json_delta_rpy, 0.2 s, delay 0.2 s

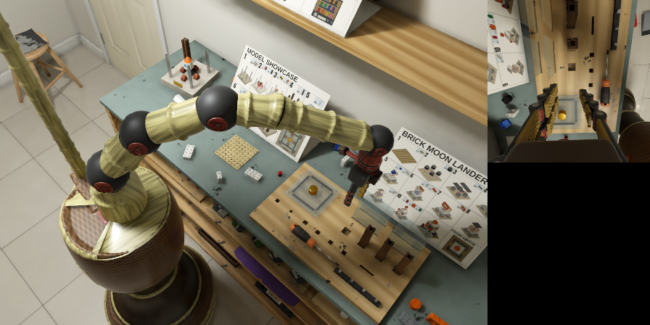R 610 -471 213, 0 2 -100, -99 -17 0, 40. Base. Camera -52 -788 1298, 35 47 -81, 79 -61 -1

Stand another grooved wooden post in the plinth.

{"arm": {"position": {"x": 1.4, "y": -27.1, "z": -20.3}, "rotation": {"roll": 0.1, "pitch": 0.1, "yaw": -0.3}}}
